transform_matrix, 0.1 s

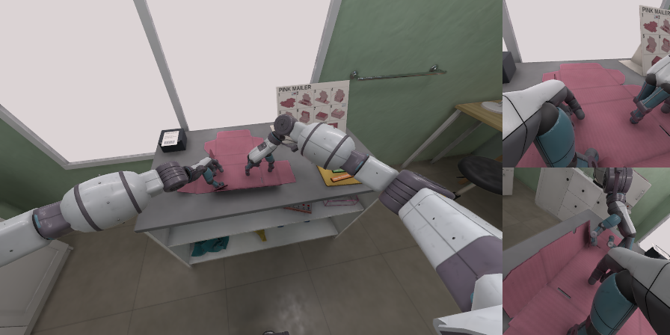R 710 -118 21, 0 0 -100, -13 99 0, 60, tips 25 2 153, 20 111 154, 8 54 92. L 695 60 23, -2 -58 -82, -100 1 1, 38, tips 23 -18 144, 22 -98 146, 8 -54 93. Base. Head -8 49. Camera 199 -10 636, 66 -9 -75, -14 -99 0
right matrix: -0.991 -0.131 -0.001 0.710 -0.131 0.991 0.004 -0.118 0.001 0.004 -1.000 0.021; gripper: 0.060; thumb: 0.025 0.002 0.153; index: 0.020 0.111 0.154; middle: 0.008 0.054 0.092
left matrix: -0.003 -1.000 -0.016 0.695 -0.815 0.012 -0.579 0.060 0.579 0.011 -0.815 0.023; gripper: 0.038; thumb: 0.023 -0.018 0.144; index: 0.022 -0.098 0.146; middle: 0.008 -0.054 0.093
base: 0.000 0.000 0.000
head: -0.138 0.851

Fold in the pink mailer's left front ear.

right matrix: -0.991 -0.137 -0.007 0.709 -0.137 0.991 0.001 -0.119 0.007 0.002 -1.000 -0.001; gripper: 0.045; thumb: 0.021 0.006 0.153; index: 0.022 0.109 0.154
left matrix: -0.002 -1.000 -0.016 0.699 -0.815 0.011 -0.579 0.059 0.579 0.012 -0.815 0.023; gripper: 0.039; thumb: 0.023 -0.017 0.145; middle: 0.009 -0.054 0.093
